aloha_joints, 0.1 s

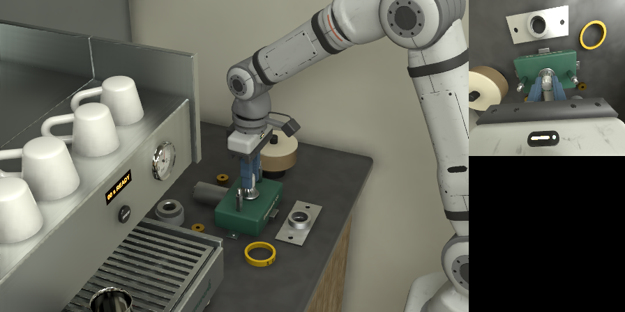R joints 18 20 110 0 51 166, 515 -149 86, 0 0 -100, 7 100 0, 20. Torso joints 502. Base. Camera 121 906 864, 32 -78 -54, -93 -37 0
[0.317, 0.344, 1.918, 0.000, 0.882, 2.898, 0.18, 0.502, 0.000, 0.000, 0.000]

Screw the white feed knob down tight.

[0.317, 0.344, 1.918, 0.000, 0.882, 2.909, 0.27, 0.502, 0.000, 0.000, 0.000]
